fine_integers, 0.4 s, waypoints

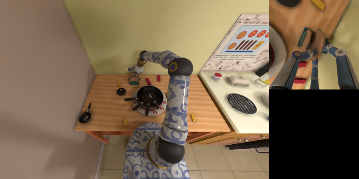R 671 143 116, 26 25 -93, 96 -8 25, 23, tips 0 -1 143, 23 17 147, -23 17 147. Base. Head 0 52. Camera 16 151 706, 62 0 -78, 0 -100 0
67063,14293,11622,22306,21328,5788,2320,0,-91,14312,2311,1738,14727,-2338,1710,14713,0,0,0,-5,9015

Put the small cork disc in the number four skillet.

66893,13184,19488,23369,21611,8586,2092,0,1488,13219,1914,46,14219,-1930,53,14298,-1,-9,-2,-9,9014
